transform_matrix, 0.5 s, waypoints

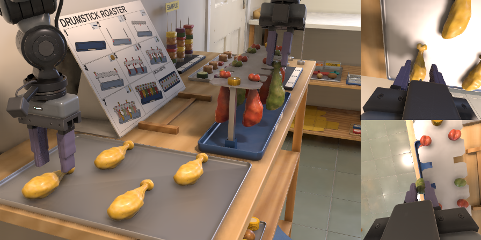R 153 -129 175, -4 34 -94, 99 10 0, 21. L 425 299 53, 0 0 -100, -100 -8 0, 45. Base. Camera -89 808 397, 43 -83 -36, -89 -46 0
right matrix: -0.094 0.995 -0.037 0.153 0.936 0.100 0.338 -0.129 0.340 -0.003 -0.941 0.175; gripper: 0.021
left matrix: 0.081 -0.997 0.000 0.425 -0.997 -0.081 -0.002 0.299 0.002 0.000 -1.000 0.053; gripper: 0.045
base: 0.000 0.000 0.000

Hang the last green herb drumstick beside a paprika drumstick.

right matrix: -0.094 0.995 -0.037 0.178 0.936 0.101 0.338 -0.125 0.340 -0.002 -0.940 0.172; gripper: 0.016
left matrix: 0.055 -0.998 0.000 0.427 -0.998 -0.055 -0.002 0.298 0.002 0.001 -1.000 0.028; gripper: 0.040
